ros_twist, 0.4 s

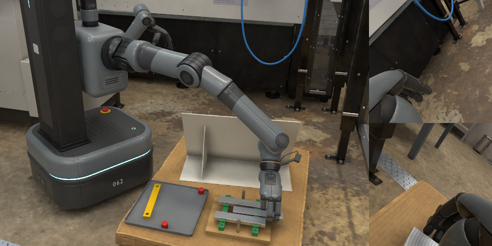R 215 -814 195, 2 -5 -100, -78 -63 1, 34, tips 17 20 124, 26 71 125, 6 71 125, -14 43 57. L 553 221 457, 0 0 -100, -100 0 0, 96, tips 17 13 122, 29 -106 123, 6 -107 125, -18 -107 121. Base. Camera -659 -1403 1000, 58 69 -43, 77 -64 1

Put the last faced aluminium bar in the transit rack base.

right_twist: {linear: {x: 0.002, y: -0.003, z: 0.002}, angular: {x: 0.00, y: 0.00, z: 0.00}}
right_gripper: {position: 0.038}
right_thumb: {thumb_x: 0.000, thumb_y: 0.005, thumb_z: 0.000}
right_index: {index_x: 0.000, index_y: 0.000, index_z: 0.000}
right_middle: {middle_x: 0.000, middle_y: 0.000, middle_z: 0.000}
right_ring: {ring_x: 0.001, ring_y: -0.003, ring_z: 0.018}
left_twist: {linear: {x: 0.000, y: 0.000, z: 0.000}, angular: {x: 0.00, y: 0.00, z: 0.00}}
left_gripper: {position: 0.096}
left_thumb: {thumb_x: 0.000, thumb_y: 0.000, thumb_z: 0.000}
left_index: {index_x: 0.000, index_y: 0.000, index_z: 0.000}
left_middle: {middle_x: 0.000, middle_y: 0.000, middle_z: 0.000}
left_ring: {ring_x: 0.000, ring_y: 0.000, ring_z: 0.000}
cmd_vel: {linear: {x: 0.000, y: 0.000}, angular: {z: 0.000}}
